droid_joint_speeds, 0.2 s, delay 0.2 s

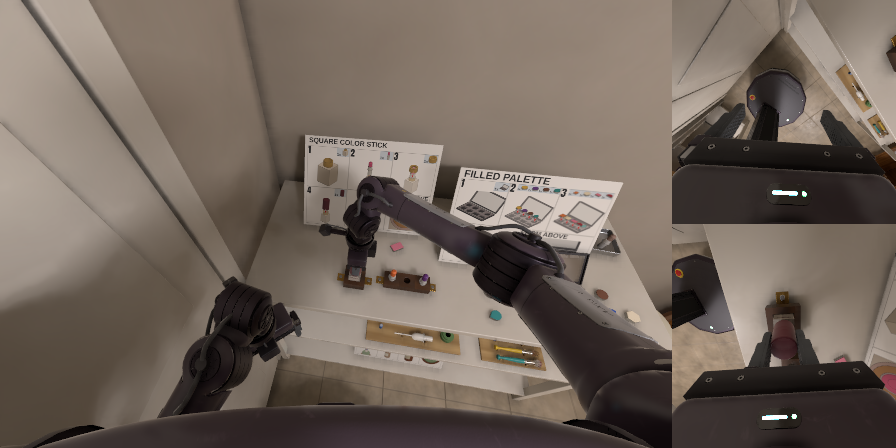R joints 56 11 -73 52 -75 -32 41, 524 -62 919, 0 0 -100, 99 -15 0, 33. L joints -25 13 -24 132 6 -104 53, 284 132 1014, 0 0 -100, 53 -85 0, 110. Torso joints 929. Base. Camera 129 0 1632, 61 -1 -80, -1 -100 0

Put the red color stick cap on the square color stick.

[-0.12, -0.05, 0.29, -0.05, -0.05, -0.24, 1.89, 0.99, 0.00, 0.00, 0.00, 0.00, 0.00, -0.01, 0.00, 0.00, -0.002, 0.000, 0.000, 0.00]
